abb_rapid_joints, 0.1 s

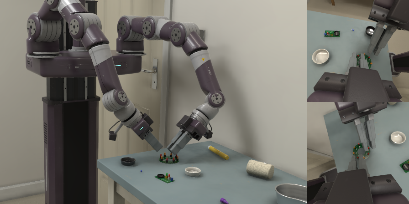R joints -15 47 67 39 84 37 -137, 484 60 51, 15 65 -74, 97 -23 -1, 10. L joints 8 87 -3 66 -124 -58 36, 532 94 49, -5 -72 -70, -100 6 1, 12. Torso joints 806. Camera 1624 -692 493, -82 53 -21, 53 85 4
T_ROB_R: MoveAbsJ [-14.7,46.9,66.9,38.8,83.7,36.9,-136.6], vmax, fine, tool0;
T_ROB_R: g_MoveTo 10.3;
T_ROB_L: MoveAbsJ [7.6,86.7,-3.3,66.4,-124.2,-58.1,36.1], vmax, fine, tool0;
T_ROB_L: g_MoveTo 12.2;
Set_torso [806.0];

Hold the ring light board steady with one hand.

T_ROB_R: MoveAbsJ [-15.5,48.1,66.2,38.0,84.0,36.5,-136.1], vmax, fine, tool0;
T_ROB_L: MoveAbsJ [7.3,88.9,-3.6,63.9,-124.2,-57.7,36.6], vmax, fine, tool0;
